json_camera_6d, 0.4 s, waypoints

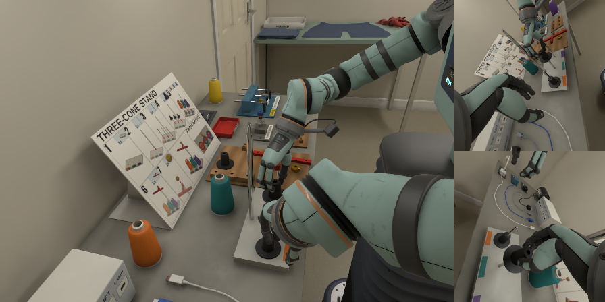R 109 74 675, 7 85 53, -78 37 -50, 19, tips 13 23 104, 20 55 105, 5 55 105. L 84 149 463, 7 83 55, 40 48 -78, 32, tips 13 -17 105, 20 -62 106, 5 -62 105. Base. Camera 587, -7 -83 -55
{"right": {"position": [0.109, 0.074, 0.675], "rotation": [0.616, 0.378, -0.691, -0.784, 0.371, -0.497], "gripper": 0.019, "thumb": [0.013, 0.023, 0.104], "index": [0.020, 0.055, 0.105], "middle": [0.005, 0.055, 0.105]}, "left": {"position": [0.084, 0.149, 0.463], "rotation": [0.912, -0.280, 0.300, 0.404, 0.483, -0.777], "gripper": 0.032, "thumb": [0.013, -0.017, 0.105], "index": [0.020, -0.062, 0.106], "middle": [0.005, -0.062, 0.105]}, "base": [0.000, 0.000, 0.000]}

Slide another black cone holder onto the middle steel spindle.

{"right": {"position": [0.112, 0.122, 0.707], "rotation": [0.617, 0.378, -0.691, -0.784, 0.371, -0.497], "gripper": 0.005, "thumb": [0.015, 0.033, 0.102], "index": [0.019, 0.049, 0.103], "middle": [0.005, 0.051, 0.104]}, "left": {"position": [0.084, 0.149, 0.463], "rotation": [0.912, -0.280, 0.300, 0.404, 0.484, -0.777], "gripper": 0.032, "thumb": [0.013, -0.017, 0.105], "index": [0.020, -0.063, 0.105], "middle": [0.005, -0.062, 0.105]}, "base": [0.000, 0.000, 0.000]}
